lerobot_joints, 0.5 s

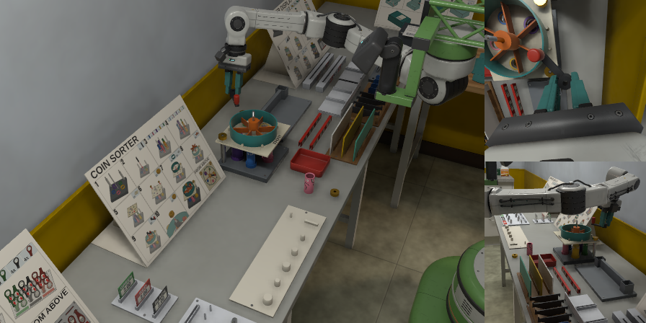R joints 26 94 -84 55 -79 93 -66, 943 96 196, -3 20 -98, 99 10 0, 23. Torso joints 331. Base. Camera 228 1434 1098, 36 -70 -62, -89 -45 -1
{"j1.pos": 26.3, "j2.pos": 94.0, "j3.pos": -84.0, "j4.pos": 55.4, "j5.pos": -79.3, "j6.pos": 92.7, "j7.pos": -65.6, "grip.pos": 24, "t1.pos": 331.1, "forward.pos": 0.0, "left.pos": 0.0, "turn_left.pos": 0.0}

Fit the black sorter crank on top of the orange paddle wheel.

{"j1.pos": 24.3, "j2.pos": 95.1, "j3.pos": -83.3, "j4.pos": 55.2, "j5.pos": -77.8, "j6.pos": 97.6, "j7.pos": -85.0, "grip.pos": 14, "t1.pos": 331.1, "forward.pos": 0.0, "left.pos": -0.2, "turn_left.pos": 0.0}
